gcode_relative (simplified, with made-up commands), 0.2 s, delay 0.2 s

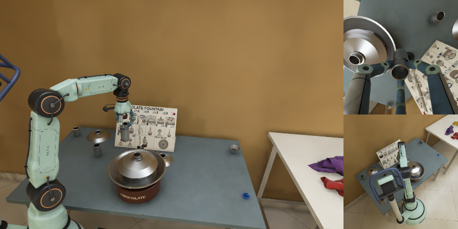R 375 -219 309, 1 0 -100, 100 2 1, 34, tips 0 -26 146, 21 12 146, -22 13 146. Base. Camera -596 -556 913, 88 7 -47, 10 -99 4

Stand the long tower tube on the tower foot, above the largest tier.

G91 G1 X-36.0 Y-25.7 Z12.8 A0.0 B0.0 C0.0 S19.0
